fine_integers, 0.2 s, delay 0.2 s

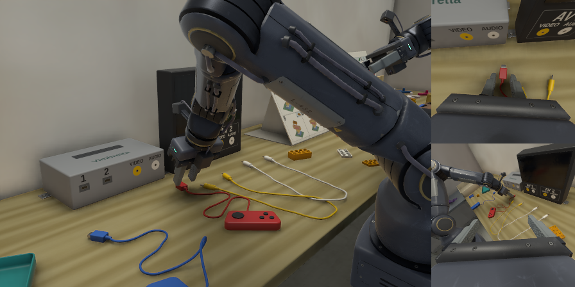R 343 -99 270, 29 86 -42, 85 -44 -30, 110. L 535 285 35, 49 -2 -87, -3 -100 0, 31. Camera -126 736 365, 74 -61 -29, -63 -77 1
34251,-9903,27021,-19376,-9401,-9663,11000,53456,28476,3512,30292,-518,7900,3075

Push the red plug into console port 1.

34275,-9903,27010,-19370,-9401,-9676,11000,54492,28423,1659,30284,-526,7936,3075
